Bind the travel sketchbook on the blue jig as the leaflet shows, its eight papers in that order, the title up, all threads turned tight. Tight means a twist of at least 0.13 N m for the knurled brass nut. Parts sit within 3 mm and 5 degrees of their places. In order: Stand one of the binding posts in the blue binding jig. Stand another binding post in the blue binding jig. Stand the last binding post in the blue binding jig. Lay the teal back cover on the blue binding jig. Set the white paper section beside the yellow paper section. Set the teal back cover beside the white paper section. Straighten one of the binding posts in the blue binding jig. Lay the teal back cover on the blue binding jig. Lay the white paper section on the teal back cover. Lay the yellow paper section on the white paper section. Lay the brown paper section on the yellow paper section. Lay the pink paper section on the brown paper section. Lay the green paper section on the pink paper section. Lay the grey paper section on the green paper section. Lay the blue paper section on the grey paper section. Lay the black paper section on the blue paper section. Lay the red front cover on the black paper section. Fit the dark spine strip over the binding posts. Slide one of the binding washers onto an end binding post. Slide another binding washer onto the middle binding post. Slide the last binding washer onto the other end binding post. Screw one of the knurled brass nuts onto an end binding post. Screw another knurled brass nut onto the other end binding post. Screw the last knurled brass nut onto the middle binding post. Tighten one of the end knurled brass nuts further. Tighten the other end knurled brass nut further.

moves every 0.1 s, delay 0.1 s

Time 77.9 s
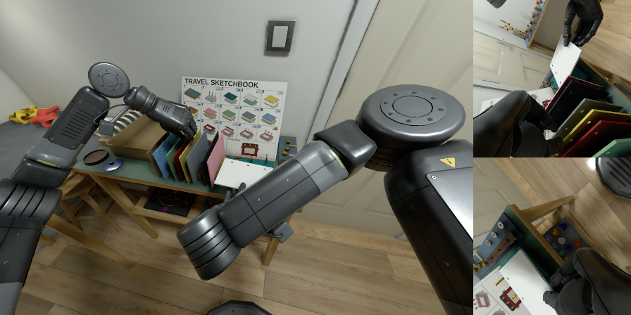C543 R506588312512512599518597486000t514541624i516555625m504552625r488547619l473550609e558530295 L462572351509591541402500521001t515465625i516442626m507456574r490459566l478461560e396566286 E504533

R508498532497501493500
R508499533497501494500t500528487i498484493m501495498
R508500529498501496500i497486494
R506501523499500498500
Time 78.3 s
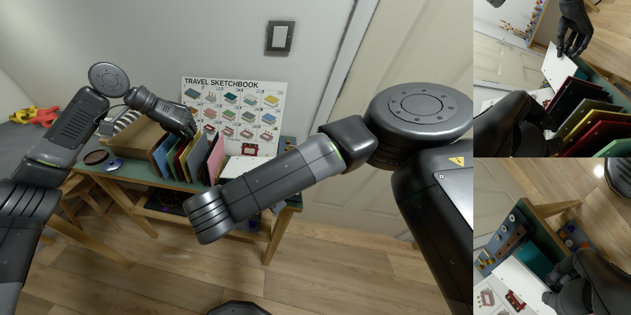C543 R508588323514515598526595482000t515540625i523553625m504552626r488549620l473550609e561529294 L462572351509591541402500521001t515465625i516442626m507456574r490459566l478461560e396566286 E504533

R504501514
hold
R501501500
R501504498t501528487i497484493m500494497r501495497
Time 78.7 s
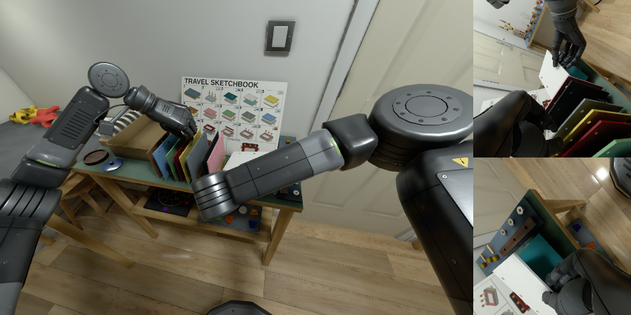C543 R510589329514516598527594481000t515540624i522554626m505552626r488549620l473550609e563530294 L462572350509591541402500521001t515465625i516442626m507456574r490459566l478461560e396566286 E504533

R501506499
R501507499
Rt501527487i501481491r500498499
hold
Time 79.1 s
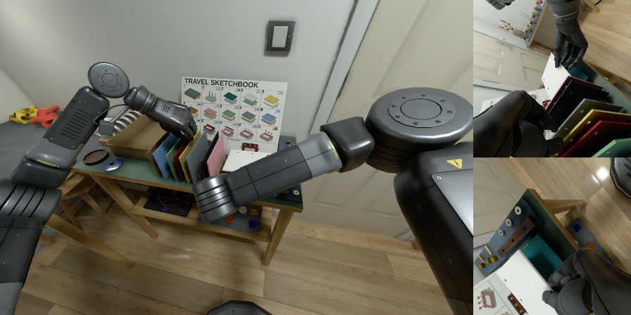C543 R510591329514515598527594481000t515541624i518555626m504552626r489548619l473550609e562531295 L462572350509591541402500521001t515465625i516442626m507456574r490459566l478461560e396566286 E504533

hold
R500494498498500501500
R499489498496500502500t501526488i503480491e504493498
R499485497495501503500e505490497
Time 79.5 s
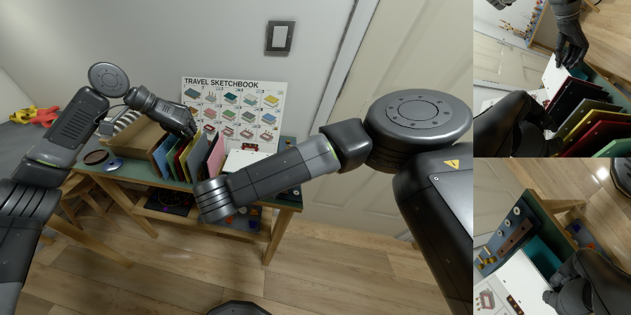C543 R510591329514516598527594480000t515541624i516555625m504552626r488548619l473550609e562531295 L462572350509591541402500521001t515465625i516442626m507456574r490459566l478461560e396566286 E504533

R499486495495501502500
R497490486t500527487i499483492
R496496477
R494500469500500501500i497486493
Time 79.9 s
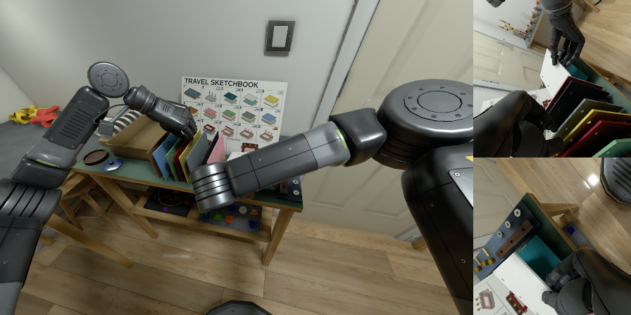C543 R509587327515523596525593474000t516540625i523553625m504552626r488549620l473550609e564528294 L462572350509591541402500521001t515465625i516442626m507456574r490459566l478461560e396566286 E504533

R494501467i495488495
R494500470
R495500474i498484493
R498500484t499526488i500481491m500494497r500498499
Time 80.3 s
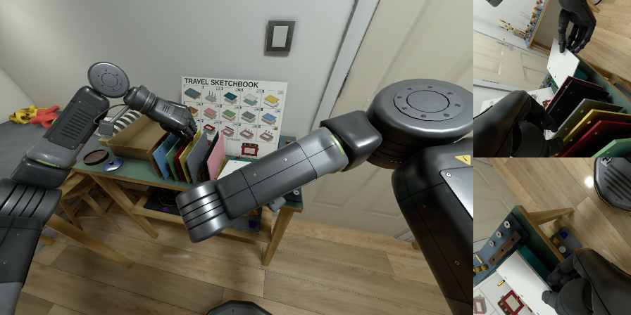C543 R506587316514523596524594474000t516541624i520555626m504552626r488548619l473550609e559528294 L462572350509591541402500521001t515465625i516442626m507456574r490459566l478461560e396566286 E504533

hold
Ri503479490
hold
hold
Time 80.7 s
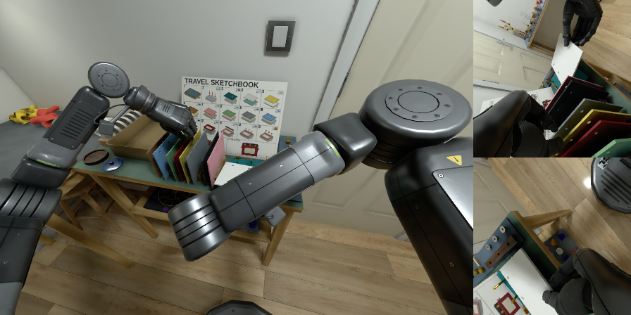C543 R506587312514523596524594474000t515541624i516555625m504552625r488547619l473550609e557528294 L462572351509591541402500521001t515465625i516442626m507456574r490459566l478461560e396566286 E504533

R504499512502500498500
R507499524504499497500i501481491r500499500
R509500533505499496500
R509501533504498497500
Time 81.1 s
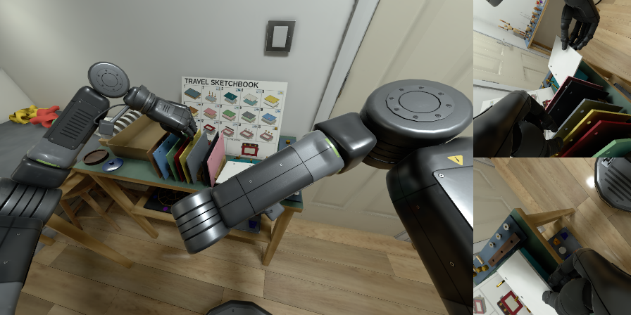C543 R507587316515521597526594476000t515541624i519554625m504552626r488548619l473550609e558528294 L462572351509591541402500521001t515465625i516442626m507456574r490459566l478461560e396566286 E504533

R508501529503499497500t499527487i499484493r501497499
R506502523
R503501512
Ri497486494r501496498
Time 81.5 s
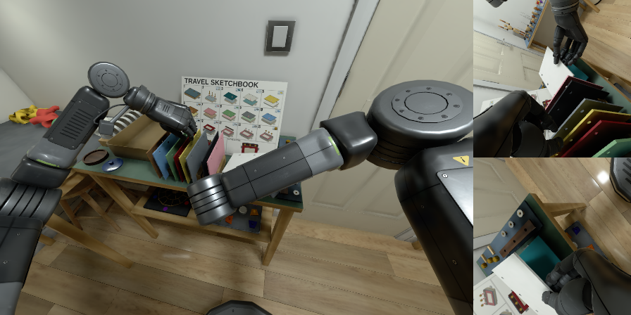C543 R509588327514516598530593480000t516540624i523554625m504552626r488550621l473550609e561529294 L462572350509591541402500521001t515465625i516442626m507456574r490459566l478461560e396566286 E504533

R501502499
R501505499
R501507499i499483493r500497498
R501506499
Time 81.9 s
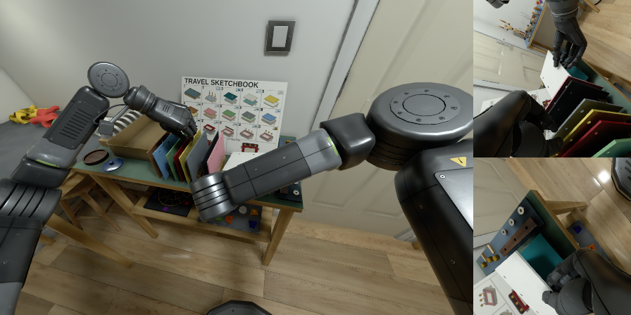C543 R509589329514516598530593480000t516541624i521555626m504552626r489549620l473550609e562530295 L462572350509591541402500521001t515465625i516442626m507456574r490459566l478461560e396566286 E504533

hold
Ri495488495
Ri495490496
Ri495489495
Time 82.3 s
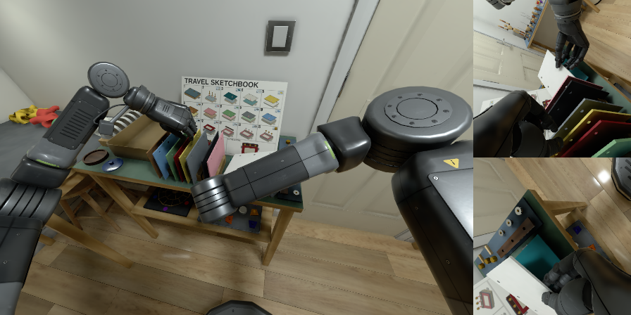C543 R510591329514516598530593480000t515539625i525553625m504552626r488551621l473550609e561531295 L462572350509591541402500521001t515465625i516442626m507456574r490459566l478461560e396566286 E504533

Ri497485493
R500497499501499504500i498483492
R500494499502499511500t500526488i499481491
R501491499503498517500e524497497
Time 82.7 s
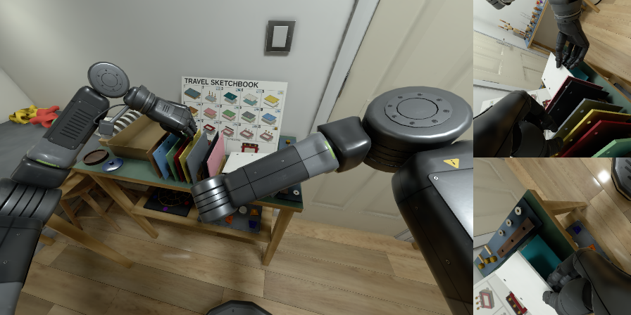C543 R509591329514516598529594481000t515541624i521555626m504552626r488549620l473550609e562531295 L462572350509591541402500521001t515465625i516442626m507456574r490459566l478461560e396566286 E504533

R502489499503498519500i496486494
R500490494503498516500
R498494486502499511500
R495498476501500506500t501527487i497485493
